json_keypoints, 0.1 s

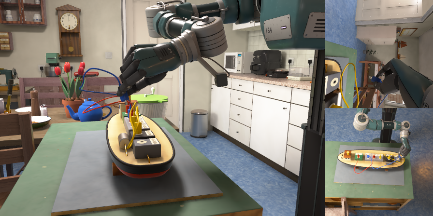R 512 140 1060, 66 -41 -63, 62 77 16, 2, tips 15 35 125, 17 59 126, 6 45 63, -10 43 56, -22 41 51. Camera 496 734 1136, -11 -98 -19, -99 11 0
{"arm": {"points": [433.0, 188.7, 1135.2, 505.7, 131.5, 1058.0, 519.2, 148.1, 1061.4], "thumb": [15.4, 35.3, 124.6], "index": [17.1, 58.8, 125.8], "middle": [6.3, 44.9, 62.7], "ring": [-10.5, 42.9, 56.2], "little": [-21.9, 41.5, 50.8]}}

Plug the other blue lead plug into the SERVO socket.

{"arm": {"points": [391.5, 188.7, 1113.5, 475.8, 128.2, 1052.3, 487.0, 144.6, 1054.8], "thumb": [18.7, 63.7, 112.6], "index": [20.6, 30.7, 112.6], "middle": [6.3, 44.6, 63.2], "ring": [-10.7, 43.1, 56.1], "little": [-21.4, 41.1, 51.3]}}
